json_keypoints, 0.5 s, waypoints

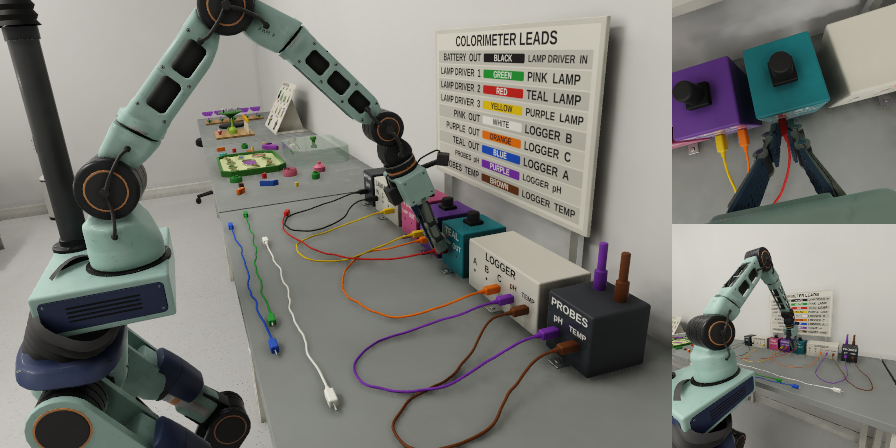R 640 -33 845, 40 -1 -92, -2 -100 0, 13. Base. Camera 161 -967 1266, 25 91 -33, 95 -29 -7
{"arm": {"points": [592.7, -32.2, 955.0, 640.6, -16.9, 844.9, 639.9, -49.6, 844.9]}, "base": [0.0, 0.0, 0.000]}

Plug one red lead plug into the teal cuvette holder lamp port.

{"arm": {"points": [588.2, -32.1, 953.7, 639.6, -8.4, 845.0, 638.5, -58.2, 845.0]}, "base": [0.6, 0.0, 0.000]}
